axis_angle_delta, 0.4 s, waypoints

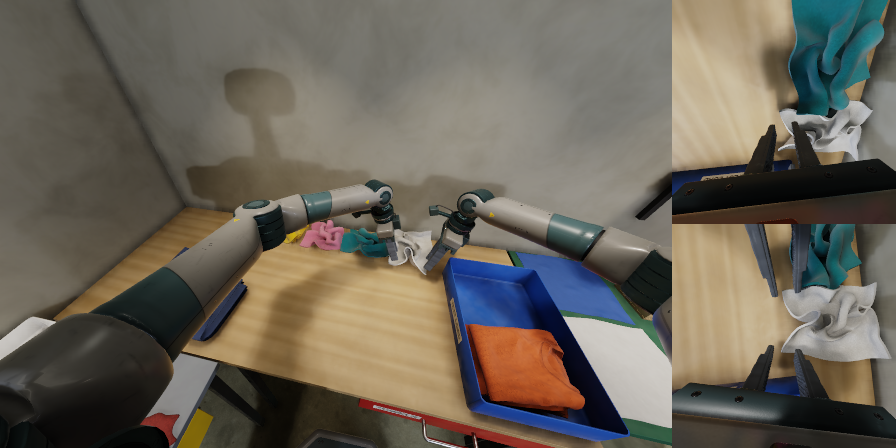R 685 -222 74, 0 21 -98, 95 -30 -6, 38. L 707 -103 74, 0 -34 -94, 100 0 0, 29. Base. Camera 140 12 678, 75 13 -65, 16 -99 0

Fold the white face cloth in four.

right position: 0.2 0.4 -5.5
left position: 0.2 0.0 -5.3
base: 0.0 0.0 0.0
